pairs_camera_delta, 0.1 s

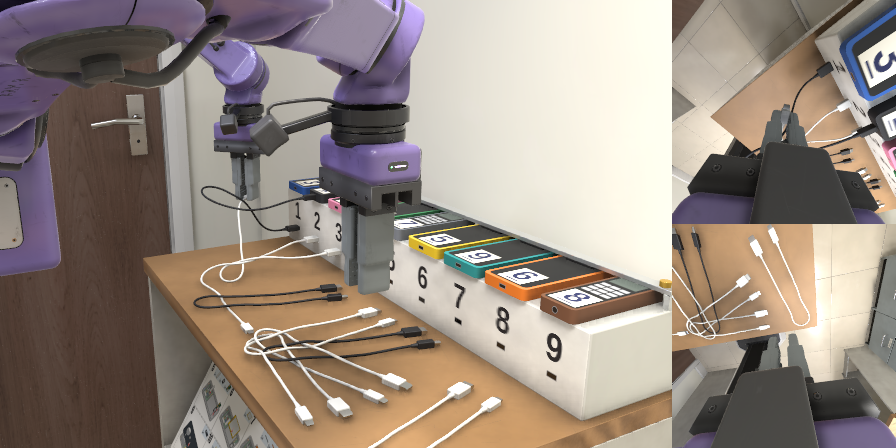R 28 46 621, 0 96 27, 46 24 -85, 14. L -156 -56 1202, 1 96 28, 94 9 -32, 11. Base. Camera 387, 0 -96 -27

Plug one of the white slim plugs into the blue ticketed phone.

R: position x=+0 y=+0 z=+0 | L: position x=+18 y=-15 z=+7 rotation rx=+0.1 ry=+17.8 rz=+5.1 grip=-11 | base forward=+0 left=+0 turn_left=+0.0
